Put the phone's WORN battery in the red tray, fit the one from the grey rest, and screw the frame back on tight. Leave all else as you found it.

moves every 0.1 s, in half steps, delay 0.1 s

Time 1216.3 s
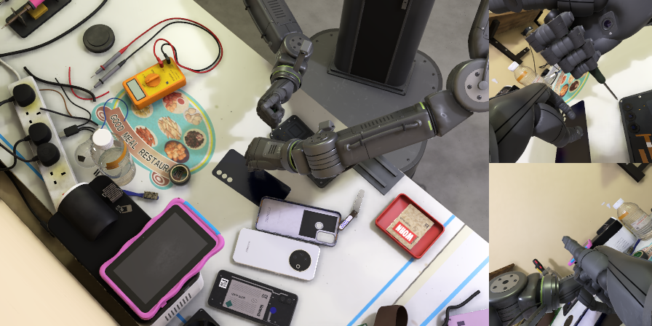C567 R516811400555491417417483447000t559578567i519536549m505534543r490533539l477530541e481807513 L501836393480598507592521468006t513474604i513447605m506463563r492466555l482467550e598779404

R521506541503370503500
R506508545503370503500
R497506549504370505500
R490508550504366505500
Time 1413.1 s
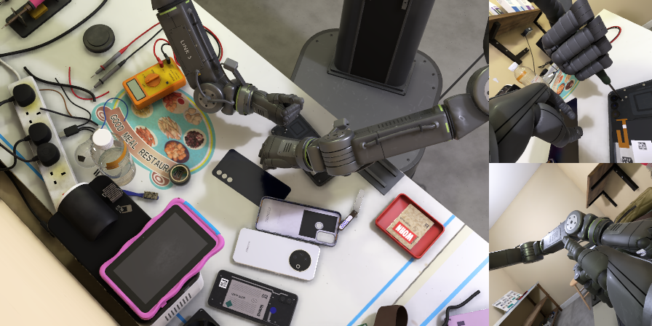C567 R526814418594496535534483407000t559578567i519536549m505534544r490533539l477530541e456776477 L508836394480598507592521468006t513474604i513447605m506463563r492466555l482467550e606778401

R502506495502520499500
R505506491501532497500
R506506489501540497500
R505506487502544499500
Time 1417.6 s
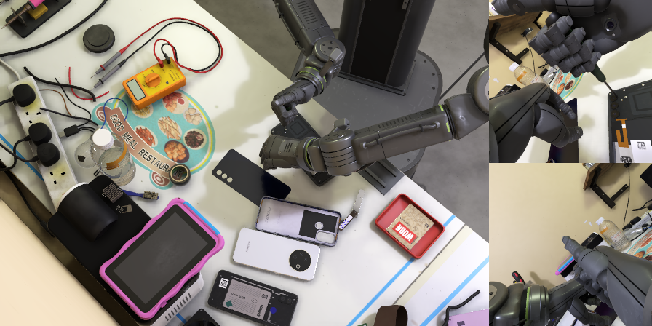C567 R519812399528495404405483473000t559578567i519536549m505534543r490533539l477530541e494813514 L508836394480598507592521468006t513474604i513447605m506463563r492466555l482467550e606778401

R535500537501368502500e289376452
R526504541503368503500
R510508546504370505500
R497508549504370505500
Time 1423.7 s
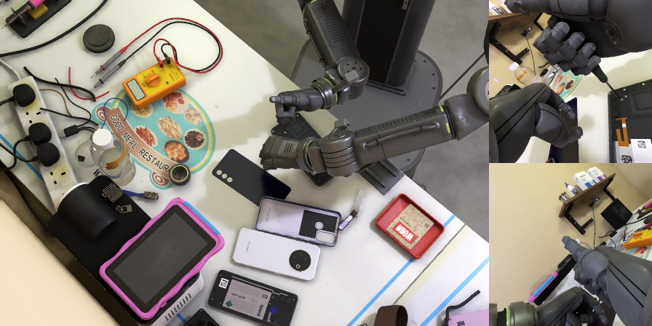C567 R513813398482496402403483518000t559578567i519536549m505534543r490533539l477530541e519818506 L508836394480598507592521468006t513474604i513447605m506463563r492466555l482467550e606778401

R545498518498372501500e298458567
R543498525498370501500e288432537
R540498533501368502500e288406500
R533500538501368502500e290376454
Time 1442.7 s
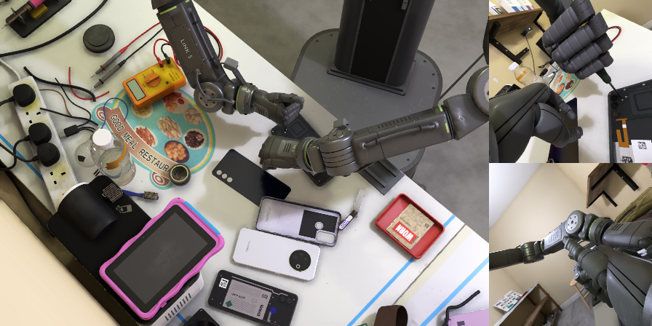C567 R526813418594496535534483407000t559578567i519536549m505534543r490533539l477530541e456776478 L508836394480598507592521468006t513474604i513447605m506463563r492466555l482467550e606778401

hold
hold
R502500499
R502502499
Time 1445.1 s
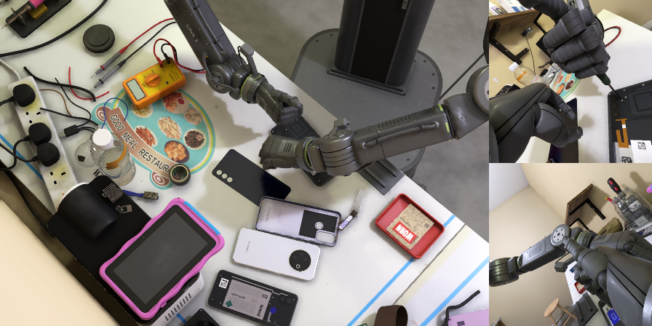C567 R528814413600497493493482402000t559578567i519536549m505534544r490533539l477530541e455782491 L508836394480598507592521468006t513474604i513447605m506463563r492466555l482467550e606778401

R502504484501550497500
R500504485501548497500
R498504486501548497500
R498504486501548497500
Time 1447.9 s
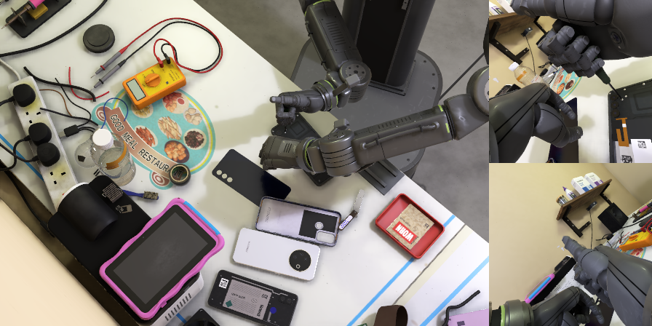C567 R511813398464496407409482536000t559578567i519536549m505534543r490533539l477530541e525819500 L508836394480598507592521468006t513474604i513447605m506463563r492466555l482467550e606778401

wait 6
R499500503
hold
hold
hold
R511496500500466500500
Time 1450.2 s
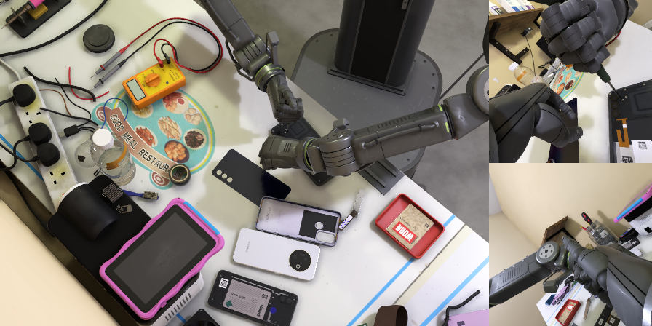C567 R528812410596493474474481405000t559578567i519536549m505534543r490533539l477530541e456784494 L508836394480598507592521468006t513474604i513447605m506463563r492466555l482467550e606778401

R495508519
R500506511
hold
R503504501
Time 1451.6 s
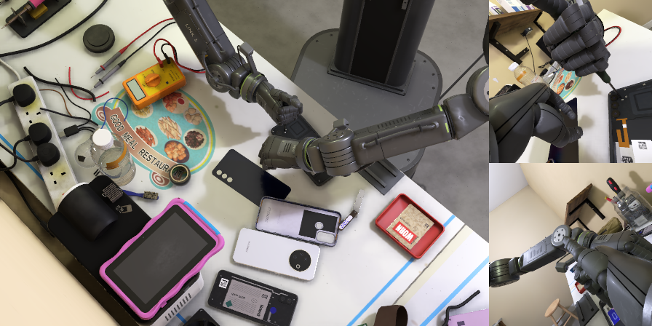C567 R527814414600496500500483401000t559578567i519536549m505534543r490533539l477530541e454779489 L508836394480598507592521468006t513474604i513447605m506463563r492466555l482467550e606778401

hold
R503496501
hold
hold
R503498501
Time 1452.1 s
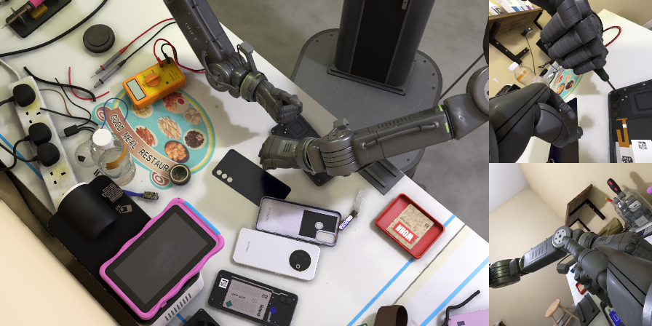C567 R527813414600496500500483401000t559578567i519536549m505534543r490533539l477530541e454779489 L508836394480598507592521468006t513474604i513447605m506463563r492466555l482467550e606778401

hold
R504498500
hold
hold
R503498501
hold
R503498501
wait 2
R503502501
hold
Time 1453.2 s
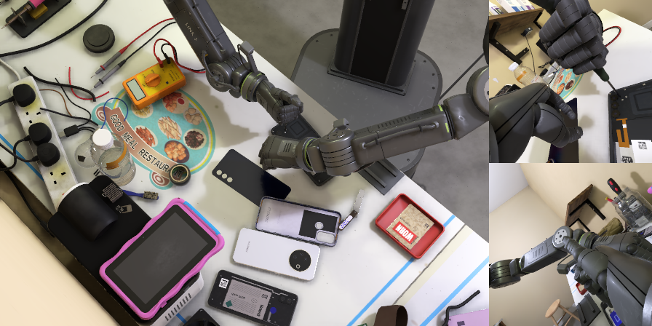C567 R528813414600496500500483401000t559578567i519536549m505534543r490533539l477530541e454779489 L508836394480598507592521468006t513474604i513447605m506463563r492466555l482467550e606778401

R503504501
R503504501
R503504501
R503504501
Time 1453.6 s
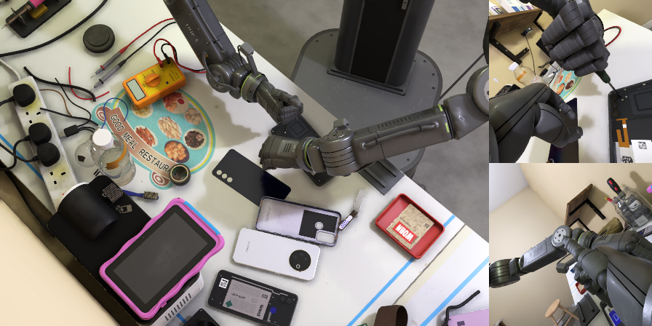C567 R528814414600496500500483401000t559578567i519536549m505534543r490533539l477530541e454780489 L508836394480598507592521468006t513474604i513447605m506463563r492466555l482467550e606778401

R503504501
hold
hold
R501496502
R501492502
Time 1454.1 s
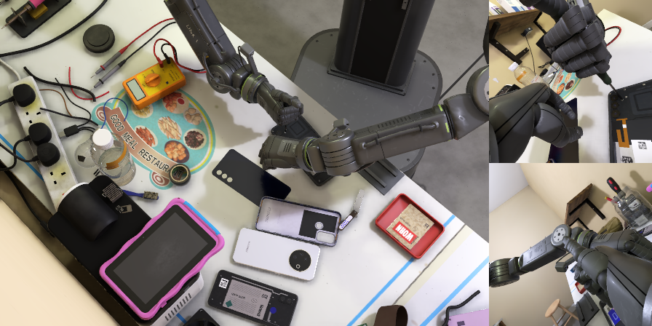C567 R528814414600496500500483401000t559578567i519536549m505534543r490533539l477530541e455780489 L508836394480598507592521468006t513474604i513447605m506463563r492466555l482467550e606778401

hold
R503492501
hold
hold
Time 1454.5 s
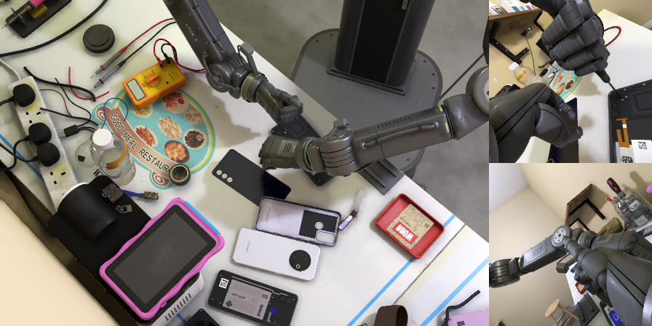C567 R528813414600496500500483401000t559578567i519536549m505534543r490533539l477530541e454779489 L508836394480598507592521468006t513474604i513447605m506463563r492466555l482467550e606778401

R503500501
R501502502
R503504501
R503504501
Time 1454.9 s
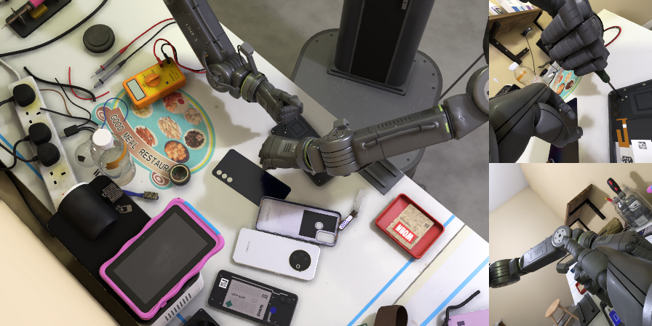C567 R528813414600496500500483401000t559578567i519536549m505534543r490533539l477530541e454780489 L508836394480598507592521468006t513474604i513447605m506463563r492466555l482467550e606778401

R503504501
hold
R503502501
hold
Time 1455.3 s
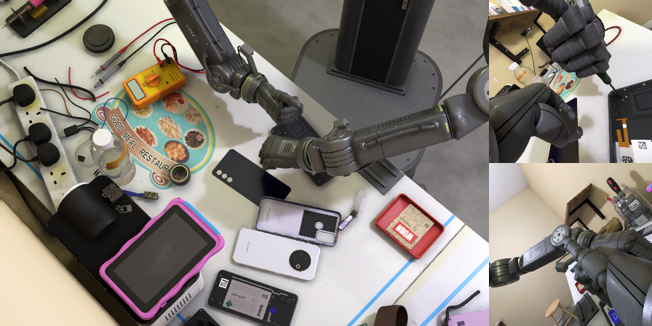C567 R528814414600496500500483401000t559578567i519536549m505534543r490533539l477530541e455780489 L508836394480598507592521468006t513474604i513447605m506463563r492466555l482467550e606778401

hold
R501496502
R501492502
hold
R503492501
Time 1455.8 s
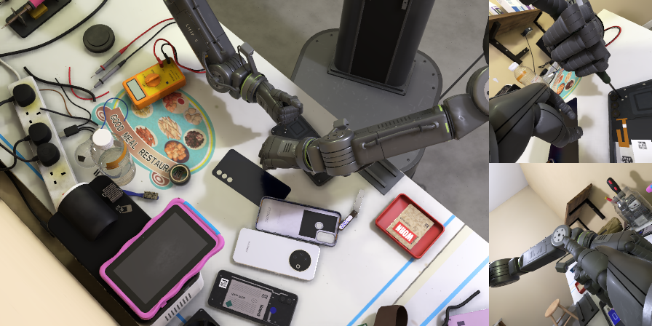C567 R527813414600496500500483401000t559578567i519536549m505534543r490533539l477530541e454780489 L508836394480598507592521468006t513474604i513447605m506463563r492466555l482467550e606778401

R503494501
R503494501
R503494501
R503496501
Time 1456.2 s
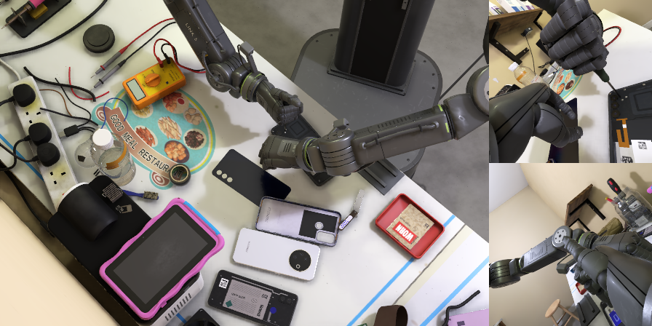C567 R528813414600496500500483401000t559578567i519536549m505534543r490533539l477530541e454779489 L508836394480598507592521468006t513474604i513447605m506463563r492466555l482467550e606778401

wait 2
R503500501
R503502501
R503504501
hold
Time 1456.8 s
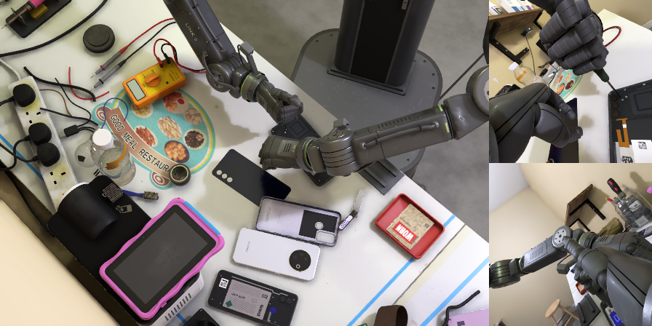C567 R528813414600496500500483401000t559578567i519536549m505534543r490533539l477530541e454779489 L508836394480598507592521468006t513474604i513447605m506463563r492466555l482467550e606778401

R503504501
hold
R501504502
R501504502
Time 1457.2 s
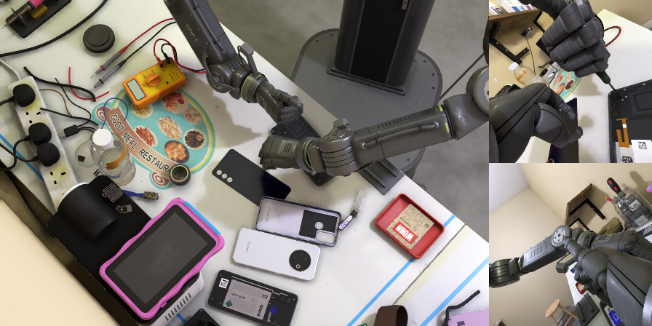C567 R528814414600496500500483401000t559578567i519536549m505534543r490533539l477530541e455780489 L508836394480598507592521468006t513474604i513447605m506463563r492466555l482467550e606778401

hold
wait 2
R501504502
R500506500
R499508498500508500500
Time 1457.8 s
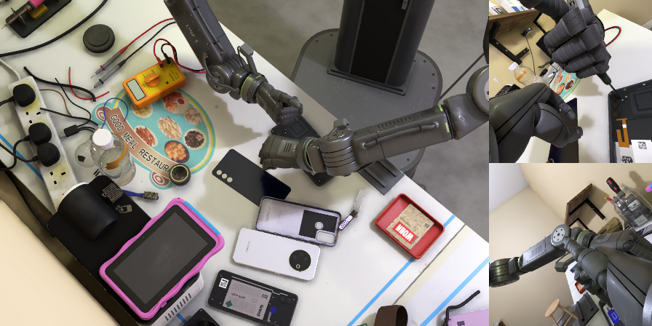C567 R527814414600496500500483402000t559577567i519536549m505534544r490533539l477530541e455780488 L508836394480598507592521468006t513474604i513447605m506463563r492466555l482467550e606778401

R500506496502518499500
R501506491502530499500
R502506488501538497500
R501506487501544497500e519538544
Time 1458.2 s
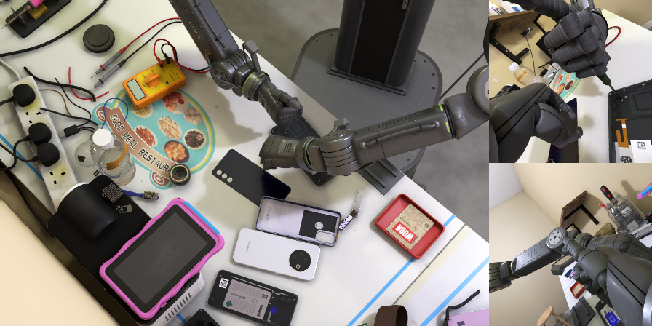C567 R528814412599496486486483403000t559578567i519536549m505534544r490533539l477530541e456783493 L508836394480598507592521468006t513474604i513447605m506463563r492466555l482467550e606778401

R498506486501546497500
R498506486501546497500
R496506486499546498500
R496504486499548498500
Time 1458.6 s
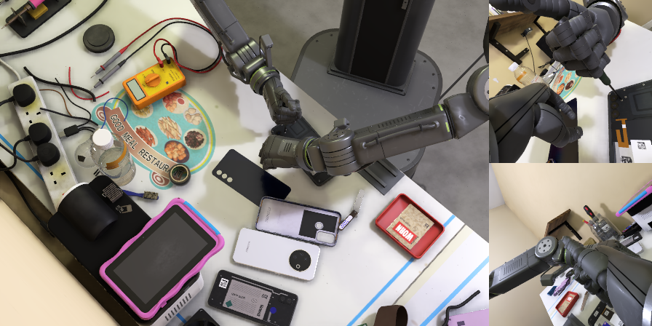C567 R527815408592497461461483410000t559578567i519536549m505534544r490533539l477530541e460790501 L508836394480598507592521468006t513474604i513447605m506463563r492466555l482467550e606778401

R495504487499548498500
R495504487499548498500
R493504488498548496500
R493504488499548498500
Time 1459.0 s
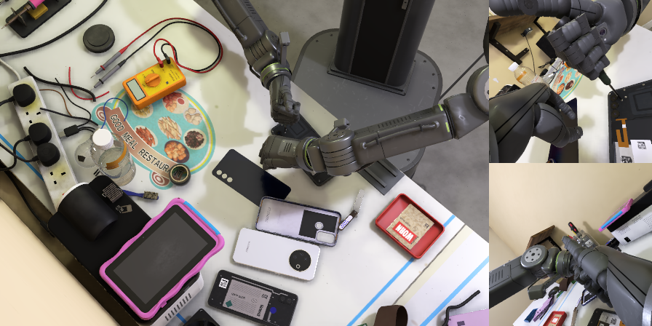C567 R526815405578497437438483424000t559578567i519536549m505534543r490533539l477530541e471801511 L508836394480598507592521468006t513474604i513447605m506463563r492466555l482467550e606778401

R491504489499548498500
R489504489499548498500e583548522
R489504489498548496500
R488504492499548498500
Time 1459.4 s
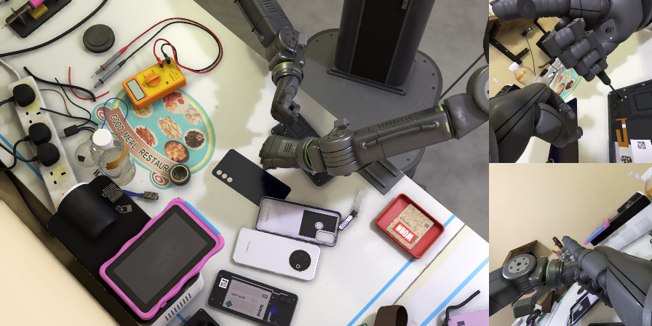C567 R523815402558496418419483444000t559578567i519536549m505534544r490533539l477530541e485809516 L508836394480598507592521468006t513474604i513447605m506463563r492466555l482467550e606778401

R488506492499548498500
R486506493499548498500
R487506495499548498500
R487504495499548498500
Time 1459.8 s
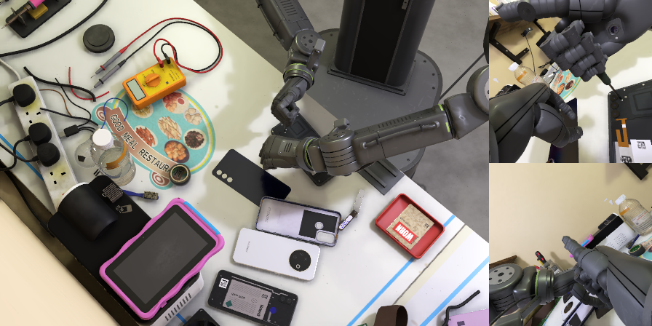C567 R520815400533497406407483468000t559577567i519536549m505534544r490533539l477530541e499815516 L508836394480598507592521468006t513474604i513447605m506463563r492466555l482467550e606778401

R486504497499548498500
R486504497498548496500e561514470
R484504498497548497500e547512461
R484504498497548499500e547510456
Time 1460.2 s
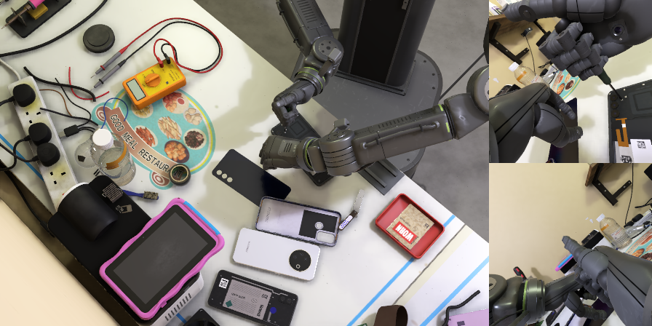C567 R517815399506497400402483495000t559577567i519536549m505534544r490533539l477530541e510817512 L508836394480598507592521468006t513474604i513447605m506463563r492466555l482467550e606778401

R485506500497548499500
R486504502497548499500e573504463
R486504504497546499500e573502463
R488506503497542499500e561500464
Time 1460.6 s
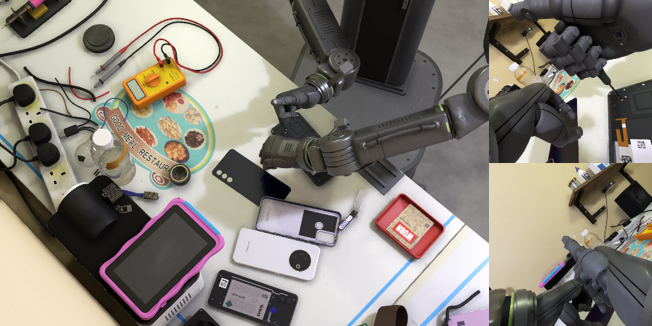C567 R513815398479497402404483521000t559577567i519535549m505534543r490533539l477530541e521819505 L508836394480598507592521468006t513474604i513447605m506463563r492466555l482467550e606778401

R489506505497534499500e537500463
R493504505497524499500e516498471
hold
hold
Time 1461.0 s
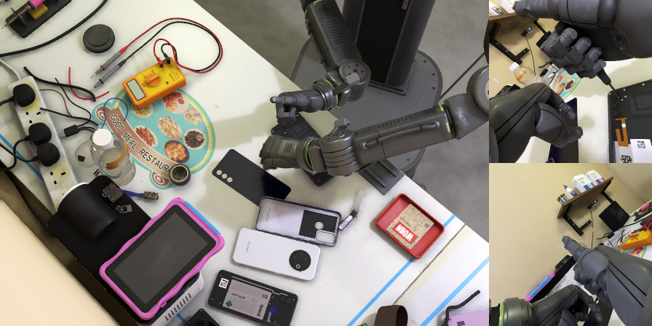C567 R511815399464497407408482536000t559577567i519535549m505534543r490533539l477530541e525818501 L508836394480598507592521468006t513474604i513447605m506463563r492466555l482467550e606778401

hold
hold
R500500500
R500494500
R500490500
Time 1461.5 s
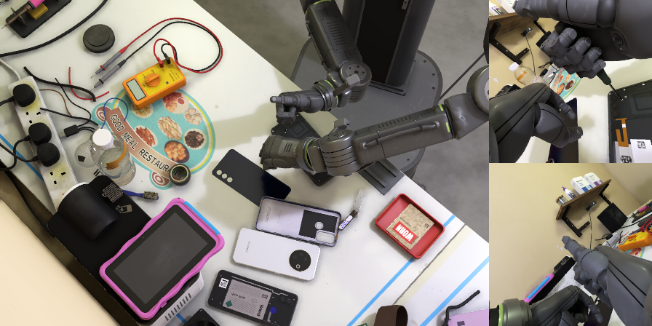C567 R511814399463496407409483537000t559577567i519535549m505534543r490533539l477530541e525818500 L508836394480598507592521468006t513474604i513447605m506463563r492466555l482467550e606778401

R501486502
hold
hold
hold
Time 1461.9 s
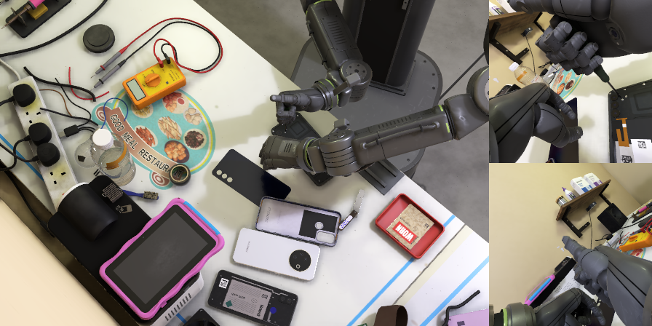C567 R511813399463496407409483537000t559577567i519535549m505534543r490533539l477530541e526818500 L508836394480598507592521468006t513474604i513447605m506463563r492466555l482467550e606778401

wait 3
R498498501
hold
hold
R499500503
hold
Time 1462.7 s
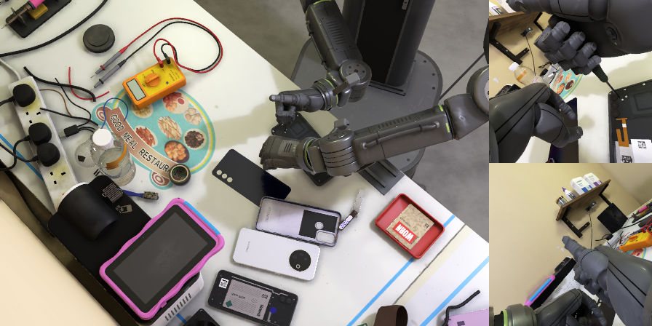C567 R511813399463496407409483537000t559577567i519535549m505534543r490533539l477530541e526818500 L508836394480598507592521468006t513474604i513447605m506463563r492466555l482467550e606778401

hold
R501490502 L522480500511492506500t500507500i500494500
R501478502 L545464498522482512500t500512500i500488500
R506464500 L562450498532476515500t500514500i499486500
R513452495e496500486 L566448498535474516500
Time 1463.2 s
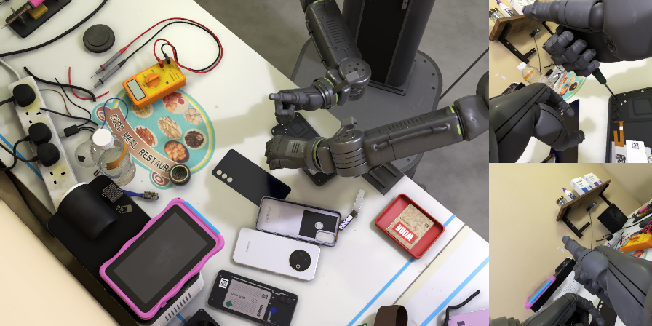C567 R511810399463496407409483537000t559577567i519535549m505534543r490533539l477530541e526818501 L514831394474595515593528478022t512484604i513436606m506463563r492466555l482467550e615779401

R518440490e489500474 L566448498537472517500i500497500
R523432488500496500500e485500469 L564450497538470519500
R531442485500478500500e484500492 L558456499546466522500
R541456485500458500500e470502512 L551464502551462524500
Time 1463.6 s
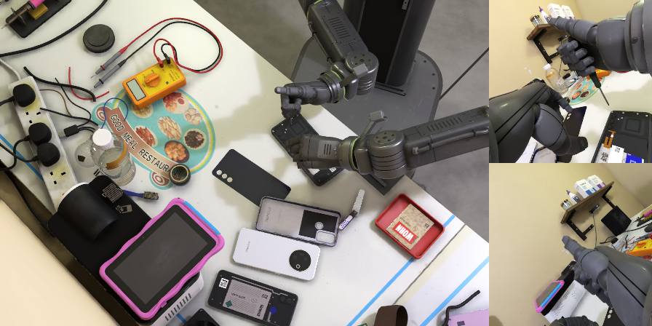C567 R515800396467496406407483534000t559577567i519535549m505534543r490533539l477530541e524818497 L524823393461587530591541502029t512489604i513432606m505463563r492466555l482467550e631781402

R548472486500438500500 L545472505557458526500
R554478488498428501500e413498526 L544474506559456527500
R554482490498422501500e385492516 L541476505559456527500
R553484493500420500500e378484508 L542476506559456527500
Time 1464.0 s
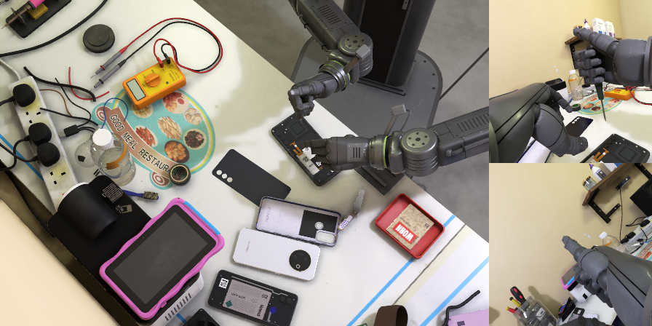C567 R525795393505496400401483496000t559577567i519535549m505534543r490533539l477530541e512818501 L531817394439566544579547539029t512489604i513433606m505463563r492466555l482467550e644787411

R550486496500420500500 L542478506559456527500
R550486501500420500500 L542478508560454529500
R549486503500420500500 L542478508560454529500
R548486506500420500500 L541478509560454529500
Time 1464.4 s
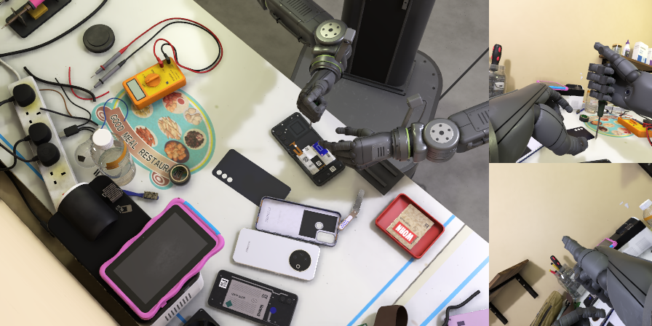C567 R536793392549496413414483452000t559577567i519535549m505534543r490533539l477530541e493814502 L538812395419539543557538573029t512489604i513433606m505463563r492466555l482467550e653794423

R544484507500420500500 L541476509559454527500e531548600
R541484509500420500500 L540476512559454527500
R537486511500420500500 L540476512557454528500
R532486510500424500500 L538478512555458527500
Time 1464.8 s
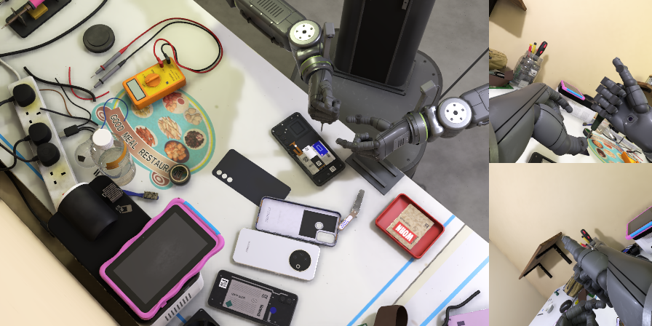C567 R545790394583495445445483418000t559577567i519535549m505534543r490533539l477530541e478806497 L544807396405512528530515594029t512489604i513433606m505463563r492466555l482467550e659801439

R521490509501446502500 L527484508539470521500
R509494505501470502500
hold
R498500501
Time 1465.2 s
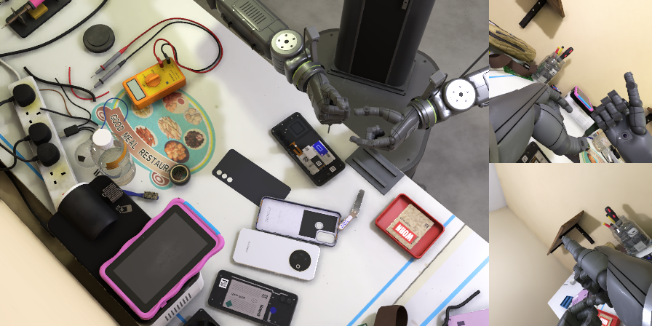C567 R548789396594496466466483407000t559577567i519535549m505534543r490533539l477530541e473802493 L548805397401500516516500599029t512489604i513433606m505463563r492466555l482467550e660803447

hold
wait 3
L499500503
L497500503
hold
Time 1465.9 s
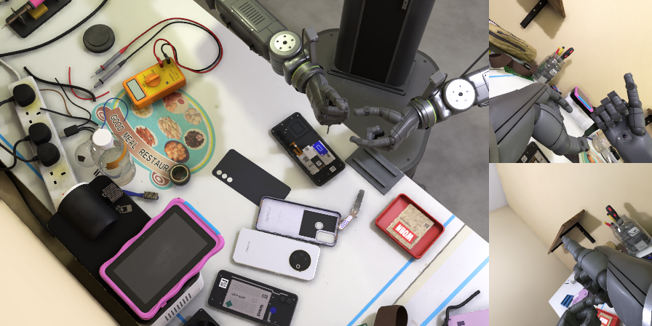C567 R548789396594496467466483407000t559577567i519535549m505534543r490533539l477530541e473802493 L547805397401500516516500599029t512489604i513433606m505463563r492466555l482467550e660804447

hold
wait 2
Lt500502501i500497501
Lt500509501i500490500
Lt500516500i500483499
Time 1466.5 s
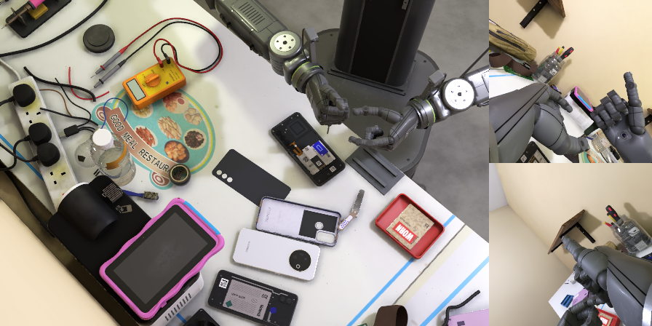C567 R548789396594496467466483407000t559577567i519535549m505534543r490533539l477530541e473802493 L547805397401500516516500599034t512492605i512428606m505463563r492466555l482467550e660804447

Lt500518499i500483498
hold
hold
hold
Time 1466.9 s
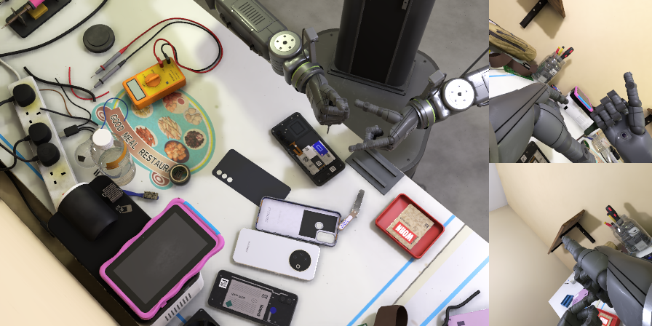C567 R548789396594496467466483407000t559577567i519535549m505534543r490533539l477530541e473802493 L547805397401500516516500599060t512510603i512411604m505463563r492466555l482467550e660804447

hold
L493500503t500494501i500502501
L484500504t500490499i500507501
L477500503t500487494i500511496
L476498504t500488488i500511491
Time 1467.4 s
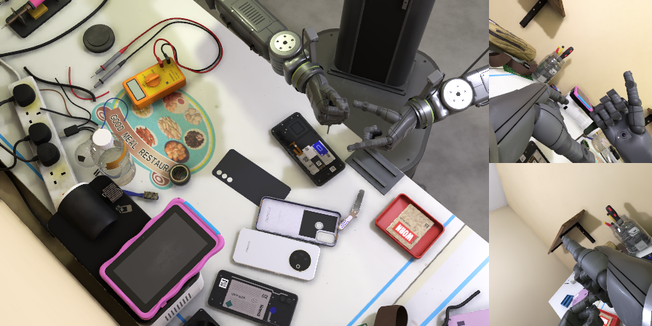C567 R548789396594496467466483407000t559577567i519535549m505534543r490533539l477530541e473802493 L546805397401500516516500599049t512502604i512417606m505463563r492466555l482467550e658804446

L476498504t500490488i500509488
L476498506t501489492i501509489
L476500506t501489497i501510495
L476500506t501494499i501510498
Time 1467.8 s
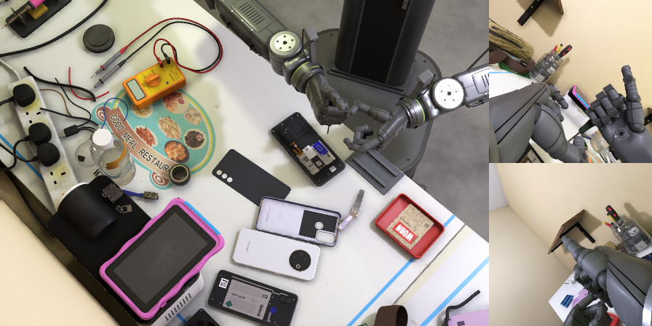C567 R548789396594496467466483407000t559577567i519535549m505534543r490533539l477530541e473802493 L541805397401500516516500599027t513487591i513432593m505463563r492466555l482467550e655806444

L477500503t500497500i500505500
L477500503i500503500
L480500504
L483498505t500499500
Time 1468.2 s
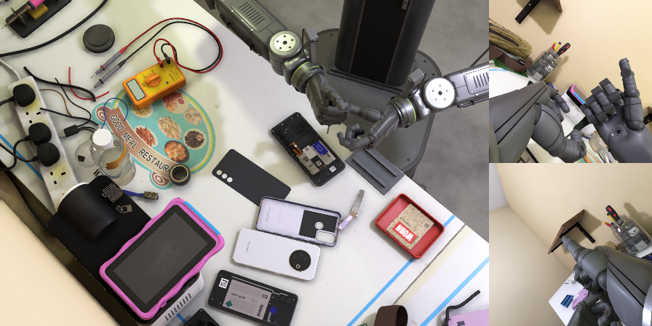C567 R547789396594496467466483407000t559577567i519535549m505534543r490533539l477530541e473802493 L537805398401500516516500599018t513482591i514439592m505463563r492466555l482467550e652807443

L484498504t500497499i501506498m500500499
L484498504t500499500i500500499m499500500
L485500506i500499500
L487500505
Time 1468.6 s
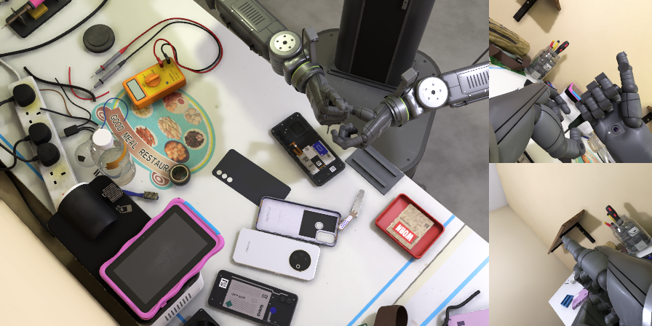C567 R547789396594496467466483407000t559577567i519535549m505534543r490533539l477530541e473802493 L534805398401500516516500599015t513480591i514442591m505463562r492466555l482467550e650807441

L488498503
L490498502m501500500
hold
hold
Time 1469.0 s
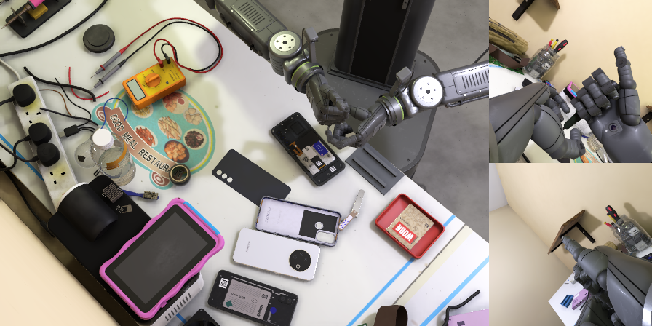C567 R547789396594496467466483407000t559577567i519535549m505534543r490533539l477530541e473802493 L532805399401500516516500599016t513481591i514440591m505463562r492466555l482467550e648808441

hold
Lt501497500i500503500
Lt501495500i500505500
hold
Li501505500
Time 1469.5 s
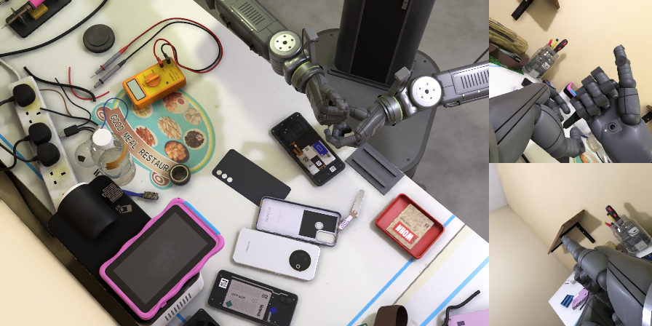C567 R547789396594496467466483407000t559577567i519535549m505534543r490533539l477530541e473802493 L532805399401500516516500599011t514477591i514444592m506463562r492466555l482467550e648808441

Li500505500
Lt500498499i500505500
Lt500498499i500505500
Lt500497500i500505500
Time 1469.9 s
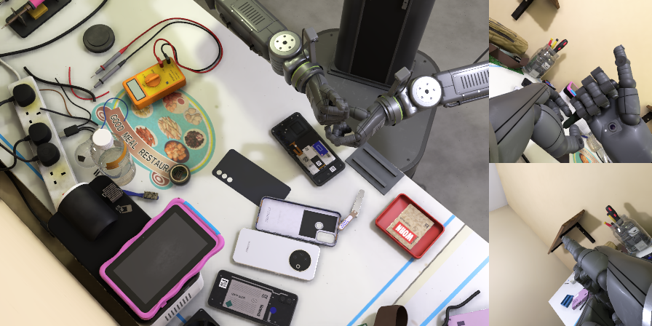C567 R547789396594496467466483407000t559577567i519535549m505534543r490533539l477530541e473802493 L532805399401500516516500599006t514475590i515450592m506463562r492466555l482467550e648808441

Lt500497500i501505500
Lt500502500i501505500
Lt500499499i500502499
Lt501495497i501505496m500500498r500500498l500500499
Lt501490495i501508494m500500497l500500498
